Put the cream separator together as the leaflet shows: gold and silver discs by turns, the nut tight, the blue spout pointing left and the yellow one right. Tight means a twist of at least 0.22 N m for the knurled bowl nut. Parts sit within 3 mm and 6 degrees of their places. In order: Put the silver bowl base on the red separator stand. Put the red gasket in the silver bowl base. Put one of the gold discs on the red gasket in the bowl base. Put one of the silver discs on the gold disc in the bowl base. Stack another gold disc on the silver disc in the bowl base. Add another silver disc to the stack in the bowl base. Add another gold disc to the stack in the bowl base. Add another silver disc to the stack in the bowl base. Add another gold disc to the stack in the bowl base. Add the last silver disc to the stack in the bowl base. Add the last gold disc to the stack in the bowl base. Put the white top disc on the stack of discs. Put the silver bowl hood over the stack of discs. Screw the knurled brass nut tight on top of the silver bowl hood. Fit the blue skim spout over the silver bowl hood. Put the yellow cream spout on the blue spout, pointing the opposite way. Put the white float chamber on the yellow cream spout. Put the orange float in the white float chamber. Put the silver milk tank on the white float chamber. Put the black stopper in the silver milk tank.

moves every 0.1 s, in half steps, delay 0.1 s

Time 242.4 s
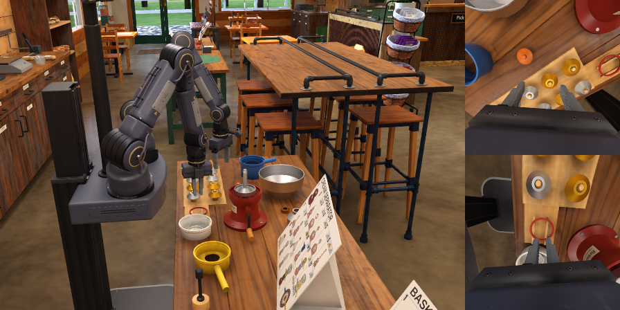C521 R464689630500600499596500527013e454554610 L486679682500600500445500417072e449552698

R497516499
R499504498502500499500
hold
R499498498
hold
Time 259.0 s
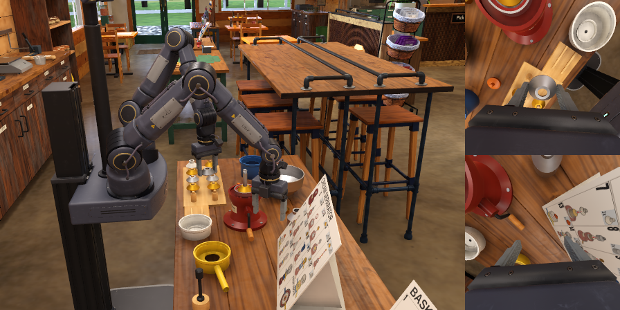C521 R529678571500600500586500449089e475562566 L475670645500600500415500447057e448548681

L591432431
L593442430
L596448431499502498500
L584460439
L569470450
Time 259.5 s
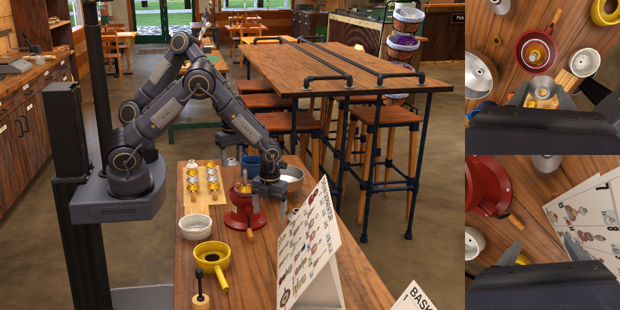C521 R529678571500600500586500449089e475562566 L499655628500600500415500448057e454551676

L553484462
L535498475
L515514489
L505518497
L501514502
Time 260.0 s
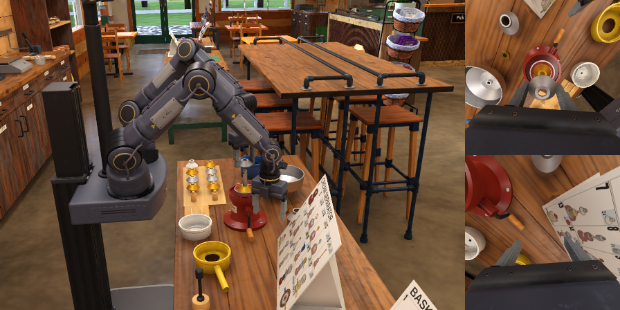C521 R529678571500600500586500449089e475562566 L510654621500600500415500448057e460557669

hold
L496500502
hold
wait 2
L498514501
L498530501
